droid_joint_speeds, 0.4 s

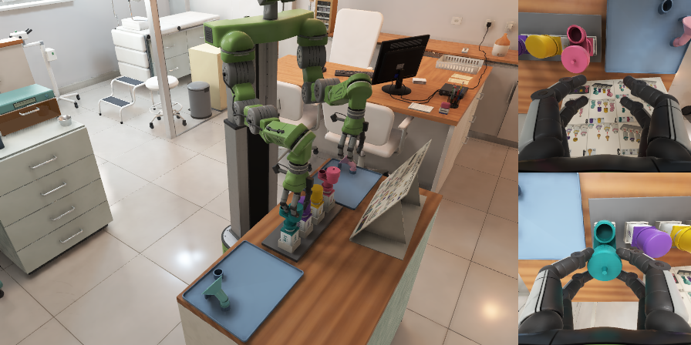R joints 15 39 52 18 126 140 2, 638 -349 192, 0 -1 -100, -32 95 -1, 30, tips 20 -22 145, 18 24 145, -18 22 145, -18 -23 145. L joints -25 32 70 17 104 165 58, 567 -27 256, 1 1 -100, -32 95 0, 52, tips 18 34 146, 18 -34 146, -18 -34 146, -18 34 147. Torso joints 742. Base. Camera 1348 -993 952, -68 48 -55, 58 81 -1

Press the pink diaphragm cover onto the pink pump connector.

[0.00, 0.00, 0.00, 0.00, 0.00, 0.00, 0.00, 0.78, 0.004, -0.079, 0.039, 0.000, 0.116, 0.063, 0.000, 0.112, 0.063, 0.000, -0.112, 0.063, 0.00, 0.00, 0.00, 0.00, 0.00, 0.00, 0.00, 0.58, 0.000, 0.000, 0.000, 0.000, 0.000, 0.000, 0.000, 0.000, 0.000, 0.000, 0.000, 0.000, 0.000, 0.000, 0.000, 0.000]
